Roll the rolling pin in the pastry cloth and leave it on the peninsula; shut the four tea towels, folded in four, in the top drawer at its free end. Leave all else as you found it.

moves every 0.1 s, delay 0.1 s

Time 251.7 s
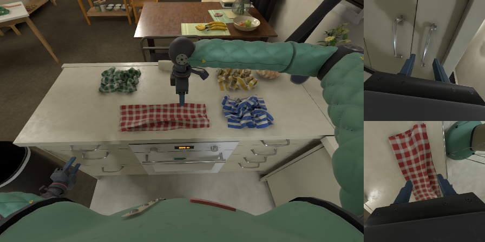C555 R499621365500600500502500400064e624570355 L359691319497531595499405531040e306563246 E500555

L501509532e503512512
L501507524e502509508
L501502511
hold
hold
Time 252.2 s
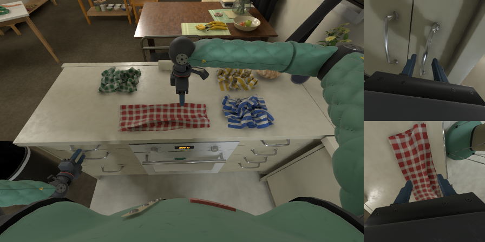C555 R499621365500600500502500400064e624570354 L359694330497531595499405531040e307568250 E500555

L501500499
hold
hold
L500501500
hold
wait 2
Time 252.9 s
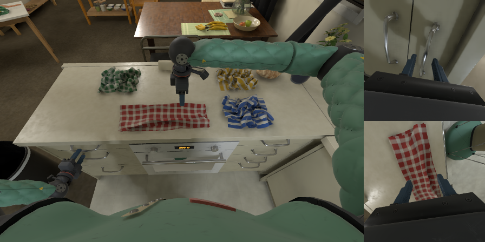C555 R499621365500600500502500400064e624570354 L359694330496531595499405531040e307568251 E500555

L501500501
L501501503
L501502505
L500502505e501504501
L500501505e501504500
L501501504e501504500
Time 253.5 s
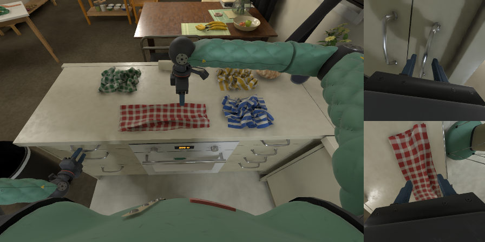C555 R499621365500600500502500400064e624570354 L359695332496531595499405531040e307568251 E500555

L501501504e501504500
L501501503e501504500
L501501502
hold
L501500499501499500500
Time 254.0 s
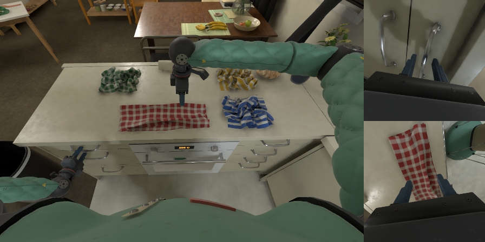C555 R499621365500600500502500400064e624570354 L359695335496531595499405531040e307570251 E500555

hold
L501500499500500500500
hold
hold
L501500499500500500460
